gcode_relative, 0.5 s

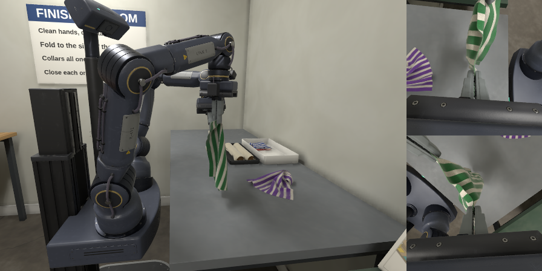R 377 -139 296, 0 0 -100, 79 -62 0, 2. L 387 -13 245, 0 -58 -81, -100 0 0, 2. Base. Camera 228 -818 401, 15 96 -22, 99 -15 1

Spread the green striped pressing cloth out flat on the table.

T1 G91 G1 X0.0 Y0.0 Z0.0 A0.0 B0.0 C0.0 S3.6
T2 G91 G1 X0.0 Y0.0 Z0.0 A0.0 B0.0 C0.0 S3.4
